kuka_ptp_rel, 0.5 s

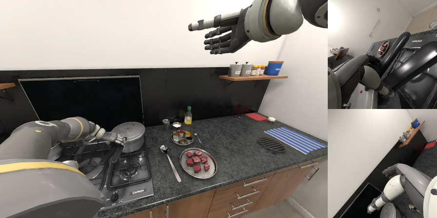R joints 97 20 -53 118 -132 69 -34, 430 131 722, 12 99 -7, 99 -12 -7, 81, tips 13 -10 103, 18 89 104, 3 90 105, -11 90 102, -24 88 86. L joints 66 76 -105 45 -9 71 50, 425 585 157, 28 -11 -95, -42 88 -22, 81, tips 13 0 106, 17 -94 99, 3 -92 104, -11 -94 101, -24 -91 84. Torso joints 402. Camera 118 48 664, 78 47 -41, 52 -86 0

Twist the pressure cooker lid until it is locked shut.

R: PTP_REL {A1 0.03, A2 -0.09, A3 -0.04, A4 -0.05, A5 -0.04, A6 0.02, A7 0.02}
L: PTP_REL {A1 -0.08, A2 -0.11, A3 0.00, A4 -0.25, A5 0.10, A6 0.14, A7 -0.07}
L: GRIP(39.3)
L: SET_thumb({thumb_x -1.3, thumb_y -5.7, thumb_z -1.1})
L: SET_index({index_x 0.2, index_y 7.7, index_z 3.8})
L: SET_middle({middle_x 0.2, middle_y 10.7, middle_z 1.1})
L: SET_ring({ring_x 0.1, ring_y 7.9, ring_z 2.2})
L: SET_little({little_x 0.0, little_y 5.1, little_z 3.0})
